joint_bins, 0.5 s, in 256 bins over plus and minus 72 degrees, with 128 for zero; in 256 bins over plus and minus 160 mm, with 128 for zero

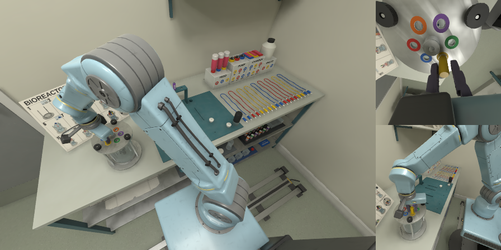R joints -38 30 -1 99 -16 60 79, 470 309 210, 1 0 -100, -85 -53 0, 22. Torso joints 529. Base. Camera 8 151 710, 56 -28 -78, -45 -90 0

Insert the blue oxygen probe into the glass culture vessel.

130 124 128 123 124 139 120 100 128 128 128 128
